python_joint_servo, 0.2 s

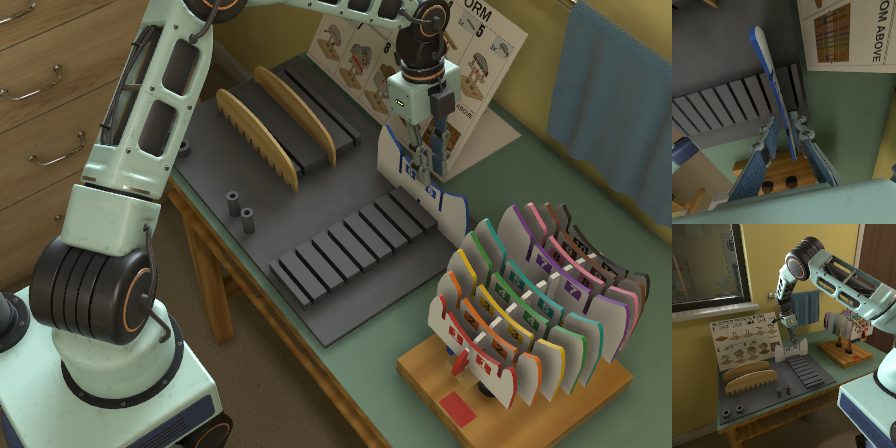R joints -36 56 -39 81 23 56 88, 600 69 132, 0 -21 -98, 100 -1 0, 22. Torso joints 378. Base. Camera -65 -584 1195, 36 49 -80, 80 -60 -1
arm.servo_j([-0.632, 0.972, -0.675, 1.409, 0.408, 0.971, 1.528])
arm.gripper.move(0.022)
torso.move(0.378)
base.move(0.000, 0.000, 0.000)

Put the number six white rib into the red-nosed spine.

arm.servo_j([-0.636, 1.004, -0.679, 1.417, 0.440, 0.941, 1.514])
